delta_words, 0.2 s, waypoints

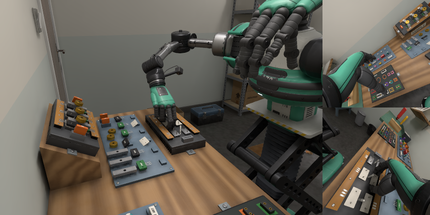R 21 342 687, 1 100 -1, 36 -1 -93, 36, tips 15 19 124, 24 70 126, 6 70 125, -10 41 59, -22 41 54. L 180 68 356, 0 100 0, 92 0 39, 96, tips 15 12 123, 21 -106 124, 4 -106 125, -13 -107 122, -28 -104 102. Base. Camera 387, 0 38 93, 100 0 0

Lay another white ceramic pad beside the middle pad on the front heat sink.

R right 0 open 1t500499500i500502500m500501500r500500500l500500500 B500500500
